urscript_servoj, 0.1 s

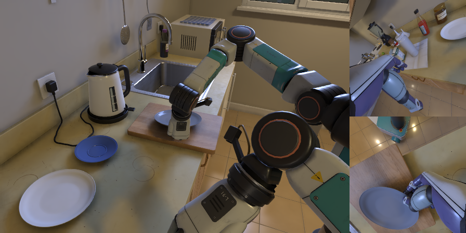R joints 3 104 -16 121 79 -87 -38, 292 -517 978, -29 -81 -51, 18 47 -86, 0, tips 14 42 121, 23 55 121, 5 55 121, -8 29 64, -17 31 57. L joints 99 19 -77 105 62 -98 80, 519 -42 1121, 0 0 -100, -100 0 0, 93, tips 15 10 122, 21 -103 119, 4 -105 123, -13 -106 119, -28 -102 98. Torso joints 403. Camera 655 115 1500, -39 -74 -55, -90 44 5
servoj([0.0588, 1.8131, -0.2731, 2.1149, 1.3848, -1.5141, -0.6659]) # right
rq_move(255) # right
set_thumb([0.014, 0.042, 0.121]) # right
set_index([0.023, 0.055, 0.121]) # right
set_middle([0.005, 0.055, 0.121]) # right
set_ring([-0.008, 0.029, 0.064]) # right
set_little([-0.017, 0.031, 0.057]) # right
servoj([1.7319, 0.3313, -1.3516, 1.8286, 1.0802, -1.7178, 1.4042]) # left
rq_move(0) # left
set_thumb([0.015, 0.010, 0.122]) # left
set_index([0.021, -0.103, 0.119]) # left
set_middle([0.004, -0.105, 0.123]) # left
set_ring([-0.013, -0.106, 0.119]) # left
set_little([-0.028, -0.102, 0.098]) # left
set_torso([0.403])

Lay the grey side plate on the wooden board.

servoj([0.1217, 1.8255, -0.3696, 2.0989, 1.4202, -1.4232, -0.6993]) # right
set_thumb([0.015, 0.067, 0.107]) # right
set_index([0.022, 0.047, 0.118]) # right
set_middle([0.005, 0.045, 0.117]) # right
set_ring([-0.008, 0.029, 0.063]) # right
set_little([-0.016, 0.031, 0.058]) # right
